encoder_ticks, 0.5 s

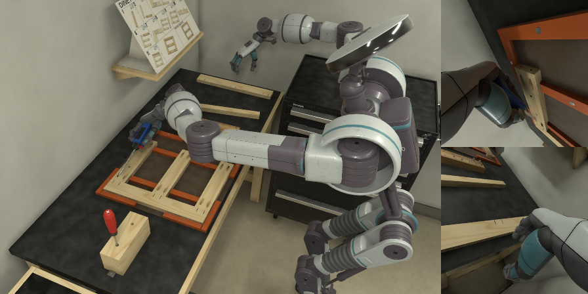R joints 99 79 -83 68 125 -59 -65, 686 -695 67, 0 1 -100, 74 67 1, 69, tips 21 13 153, 30 103 155, 5 103 155. L joints 106 3 -98 58 30 -98 8, 900 52 71, 1 96 -29, -87 15 46, 34, tips 27 -31 153, 28 -88 155, 6 -84 153. Torso joints 444. Base. Camera 153 1096 1154, 26 -70 -66, -93 -37 3
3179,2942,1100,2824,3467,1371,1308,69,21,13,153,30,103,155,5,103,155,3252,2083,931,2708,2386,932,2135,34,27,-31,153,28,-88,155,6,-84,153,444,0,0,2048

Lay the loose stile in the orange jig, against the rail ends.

3238,2783,1083,2622,3494,1173,1073,69,21,13,153,30,103,155,5,103,155,3297,2081,946,2750,2425,902,2108,20,21,-68,140,29,-63,148,7,-69,147,443,0,0,2047
